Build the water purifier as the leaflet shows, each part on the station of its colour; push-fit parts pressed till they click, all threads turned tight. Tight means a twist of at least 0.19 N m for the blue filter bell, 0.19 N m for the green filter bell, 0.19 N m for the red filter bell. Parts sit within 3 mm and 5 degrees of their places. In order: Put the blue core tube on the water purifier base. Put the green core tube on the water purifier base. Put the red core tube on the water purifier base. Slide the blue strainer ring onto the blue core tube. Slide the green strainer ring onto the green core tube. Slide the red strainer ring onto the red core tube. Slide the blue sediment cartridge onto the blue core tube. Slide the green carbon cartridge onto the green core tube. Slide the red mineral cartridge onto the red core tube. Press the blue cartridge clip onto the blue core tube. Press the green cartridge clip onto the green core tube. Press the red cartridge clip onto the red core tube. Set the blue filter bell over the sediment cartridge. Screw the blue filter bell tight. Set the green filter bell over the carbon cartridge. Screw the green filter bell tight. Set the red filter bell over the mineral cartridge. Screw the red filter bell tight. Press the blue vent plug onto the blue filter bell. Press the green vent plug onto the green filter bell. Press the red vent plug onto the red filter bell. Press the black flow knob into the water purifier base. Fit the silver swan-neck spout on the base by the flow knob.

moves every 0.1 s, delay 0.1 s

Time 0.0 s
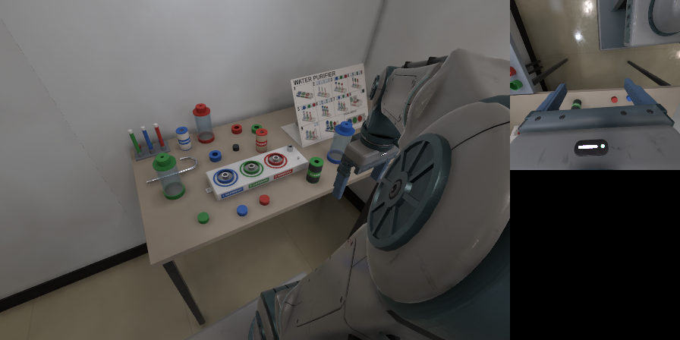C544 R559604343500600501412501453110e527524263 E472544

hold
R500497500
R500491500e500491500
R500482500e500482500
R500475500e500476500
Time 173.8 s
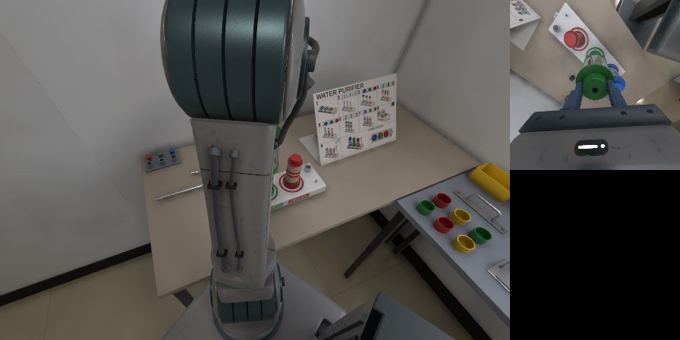C549 R509610381500600501470501405045e497522297 E448549

R500552499e503505523
R500545500
R500534500
R499524499
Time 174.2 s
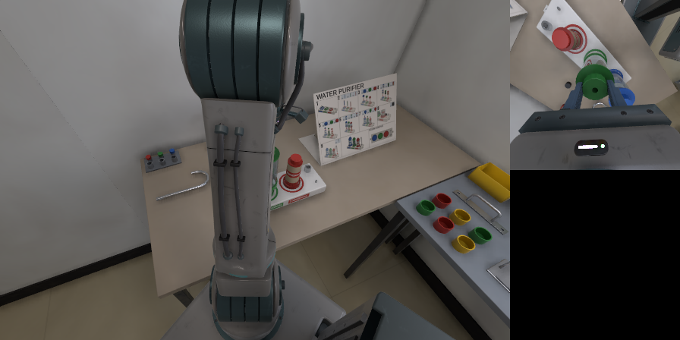C549 R509631381500600501470501405045e497524306 E448549

R499513500
hold
hold
hold
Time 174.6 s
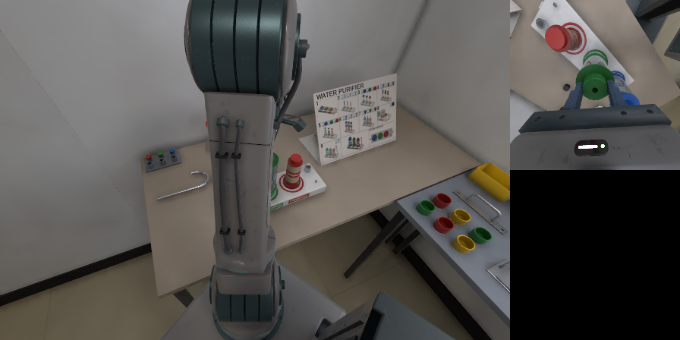C549 R509636381500600501470501405045e497525310 E448549

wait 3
R500501499
R501503499500500501500
R501504500
R500504500
R500504500
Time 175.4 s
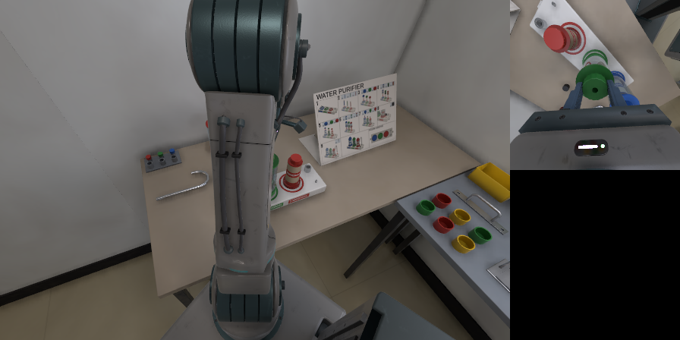C549 R509637381499600501470501405045e498525311 E448549

R500503500
R500503500
R500502500
R500503500
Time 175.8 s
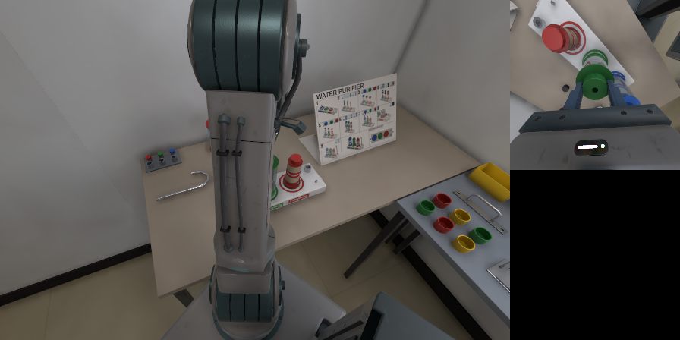C549 R509638381499600501470501405045e498526312 E448549

hold
hold
R500503500500522500500
R500503500500545500500
R500503500500557500500
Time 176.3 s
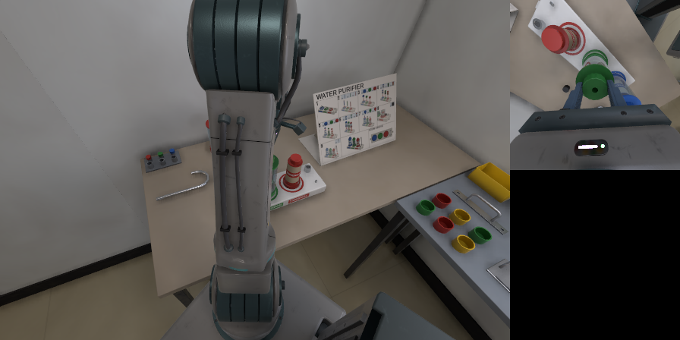C549 R509638381499600501461501408045e497526312 E448549

R500503500500558500500
R500503500500559501500
R500502500500559501500
R499502499500558501500
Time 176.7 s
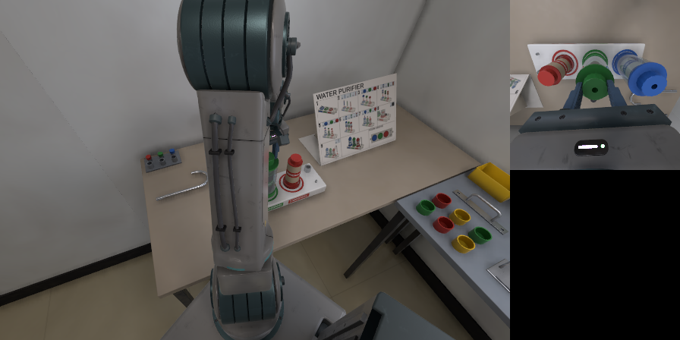C549 R509639381500600501403500474045e494526312 E448549

R499502499500558501500
R499502499500559501500
R499502499500559501500
R499502500500558501500
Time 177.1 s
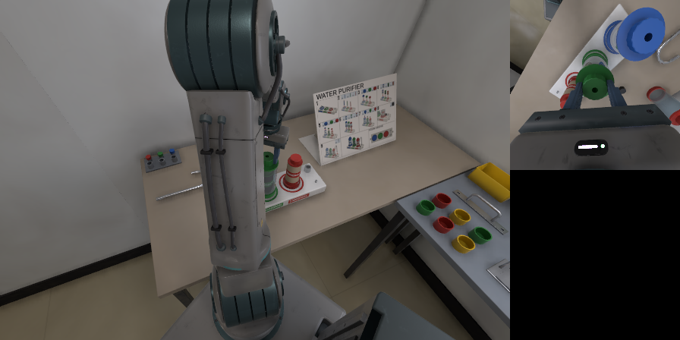C549 R509639381500600501410500543045e492526313 E448549

R499502500500558501500
R499502500501559501500
R499502500501559501500
R499502500501558501500
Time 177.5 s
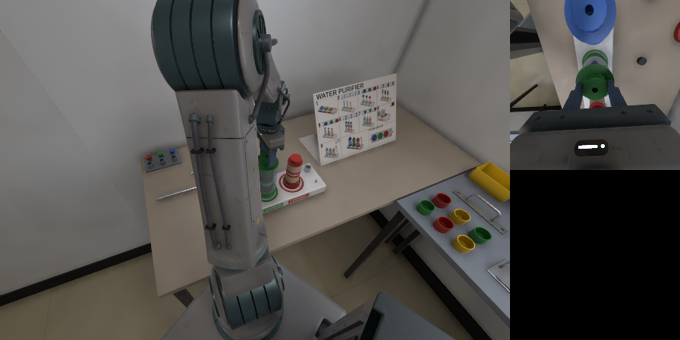C549 R509639381501600501470500595045e489527314 E448549

R499502500501558501500
R499501500501559501500
R499501500501559501500
R499501500501558501500
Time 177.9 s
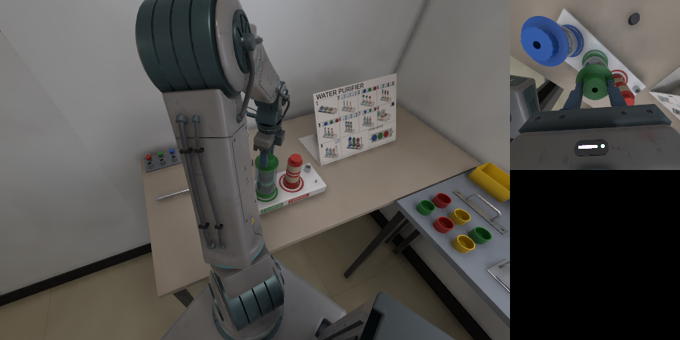C549 R509639381500600500548500587045e485527315 E448549

R499501500501554501500
R499501500501535500500
R499501500501515500500
hold
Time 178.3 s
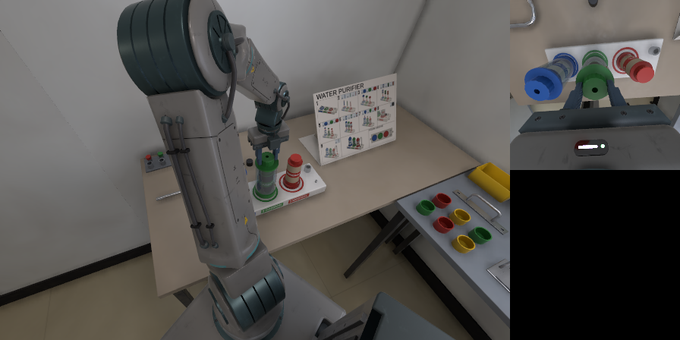C549 R509639381500600501593500536045e480528316 E448549

hold
R499501500501499500517
hold
hold
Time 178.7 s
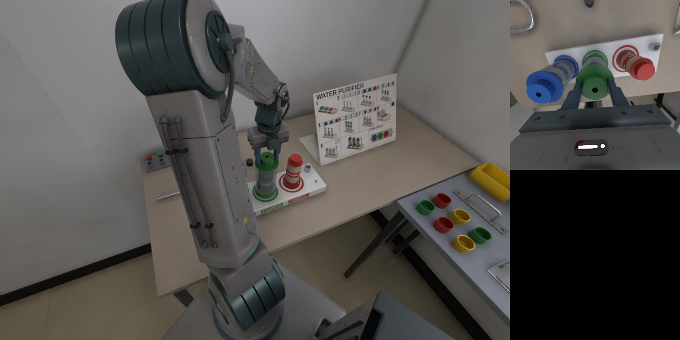C549 R509639381500600501595500533062e480528316 E448549

hold
R500500501500496500500
R500500500500477500500
R501500500500456500500
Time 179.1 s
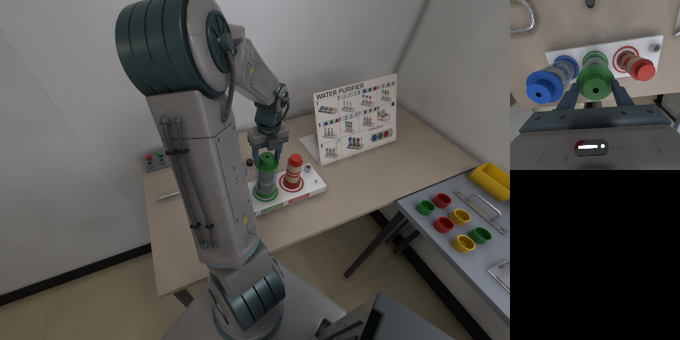C549 R509639381500600502594500535062e480528315 E448549

R501500500500443500500
R500500500500441500500
R499500500500441500500
R500500500500441499500
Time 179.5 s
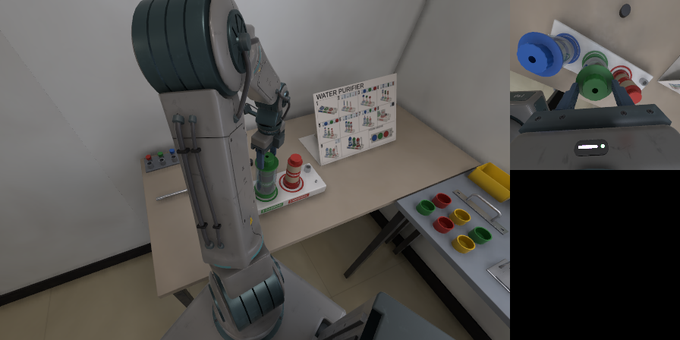C549 R509639381499600501549499587062e485527315 E448549

R500500500501441499500
R500500500500441500500
R500500500500441500500
R500500500500441500500
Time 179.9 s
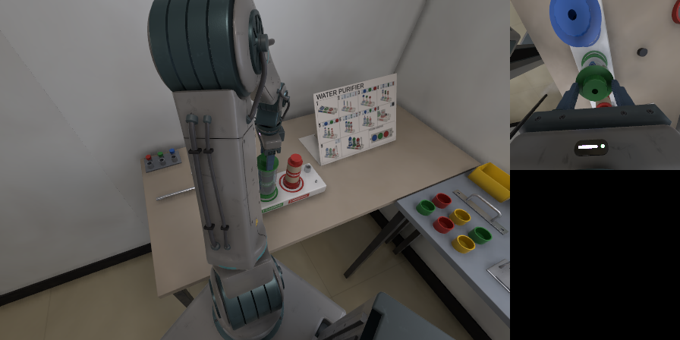C549 R509639381500600501469498595062e489527314 E448549

R500500500500441500500
R500500500500441500500
R500500500500441500500
R500500500501441499500
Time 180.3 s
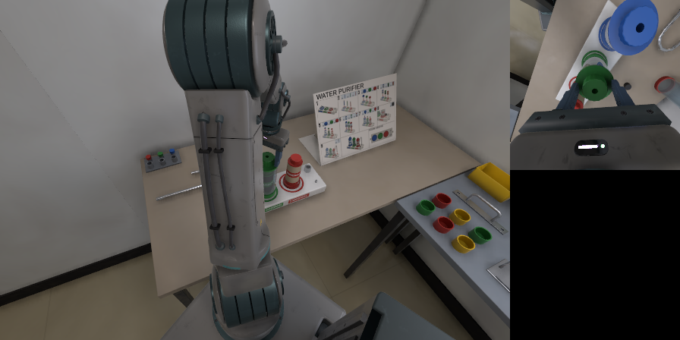C549 R509640381499600501409499541062e492526313 E448549

R500499500501441499500
R500499500500441500500
R500500500500441500500
R500501500500441500500
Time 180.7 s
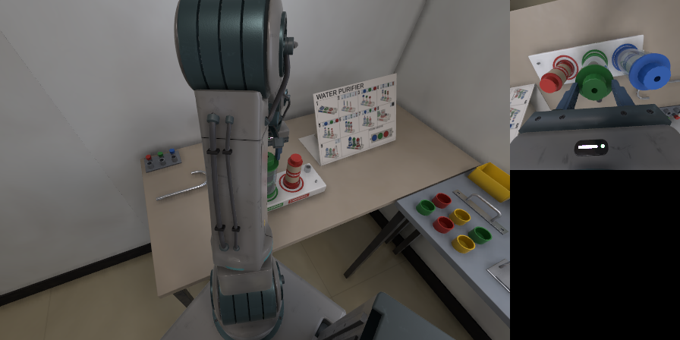C549 R509639381499600501413500450062e496526312 E448549

R500500500500441499500
R500500500500441499500
R500500500500441500500
R500500500500441500500
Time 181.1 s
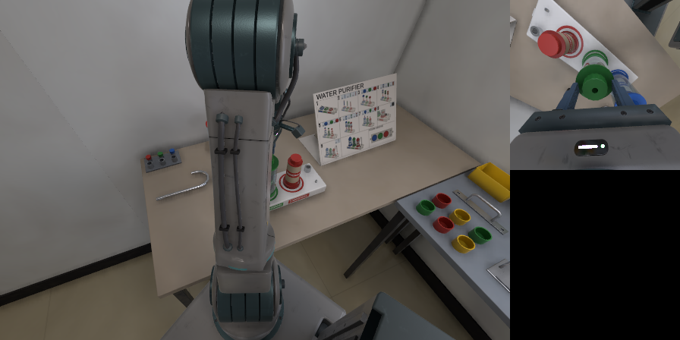C549 R509639381500600501478501402062e498526312 E448549

R500500500501441500500
R500500500501445500500
R500500499500464500500
hold
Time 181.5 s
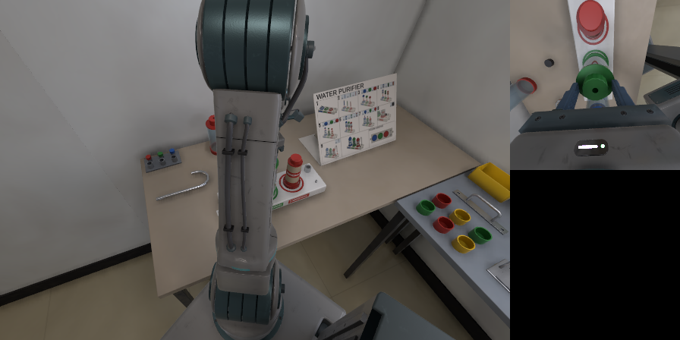C549 R509639381499600501547502412062e500526312 E448549

R500500500
R500500500500500500479
hold
hold
